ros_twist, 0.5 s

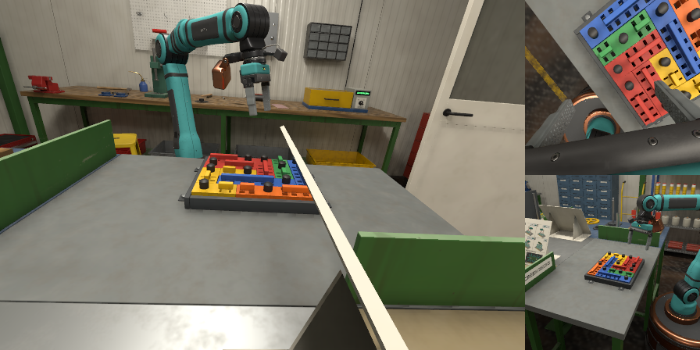R 448 136 194, 15 15 -98, 72 -69 1, 110. Camera 1130 -166 303, -83 40 -39, 40 91 7

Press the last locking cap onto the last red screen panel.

twist: {linear: {x: -0.004, y: -0.002, z: 0.008}, angular: {x: 0.00, y: 0.00, z: -0.01}}
gripper: {position: 0.110}
